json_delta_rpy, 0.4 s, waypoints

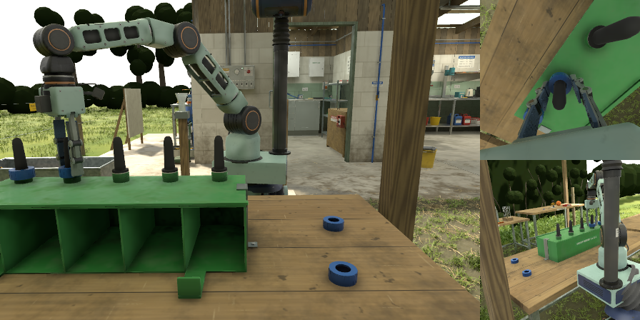R 530 -340 181, 0 0 -100, 49 87 0, 49. Base. Camera 1193 180 350, -96 -16 -21, -16 99 -1

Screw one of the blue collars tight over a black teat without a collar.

{"arm": {"position": {"x": 1.3, "y": -0.7, "z": -1.2}, "rotation": {"roll": 0.0, "pitch": 0.0, "yaw": -54.8}, "grip": 0.29}, "base": {"forward": -0.1, "left": -0.1, "turn_left": 0.0}}
